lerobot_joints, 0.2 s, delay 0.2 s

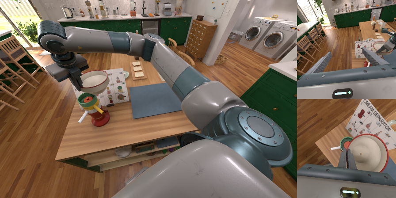R joints 93 17 -77 100 -103 94 61, 643 18 371, 32 12 -94, 34 -94 0, 4. L joints 88 68 -38 132 77 -86 -136, 563 324 616, 85 -23 -47, -27 -96 -3, 128. Torso joints 774. Base. Head -36 48. Camera 120 -44 717, 54 -39 -75, -59 -81 0
{"right_j1.pos": 92.7, "right_j2.pos": 17.3, "right_j3.pos": -76.8, "right_j4.pos": 100.4, "right_j5.pos": -103.0, "right_j6.pos": 93.9, "right_j7.pos": 61.4, "right_grip.pos": 3, "left_j1.pos": 87.6, "left_j2.pos": 68.1, "left_j3.pos": -37.6, "left_j4.pos": 132.1, "left_j5.pos": 77.2, "left_j6.pos": -85.6, "left_j7.pos": -136.3, "left_grip.pos": 100, "t1.pos": 773.5, "forward.pos": 0.0, "left.pos": 0.0, "turn_left.pos": 0.0, "pan.pos": -35.9, "tilt.pos": 48.1}

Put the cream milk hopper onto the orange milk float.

{"right_j1.pos": 92.4, "right_j2.pos": 7.7, "right_j3.pos": -78.2, "right_j4.pos": 91.4, "right_j5.pos": -105.5, "right_j6.pos": 91.6, "right_j7.pos": 59.1, "right_grip.pos": 0, "left_j1.pos": 87.8, "left_j2.pos": 67.9, "left_j3.pos": -37.6, "left_j4.pos": 132.1, "left_j5.pos": 77.2, "left_j6.pos": -85.7, "left_j7.pos": -136.2, "left_grip.pos": 100, "t1.pos": 773.5, "forward.pos": 0.0, "left.pos": 0.0, "turn_left.pos": 0.0, "pan.pos": -35.8, "tilt.pos": 48.0}
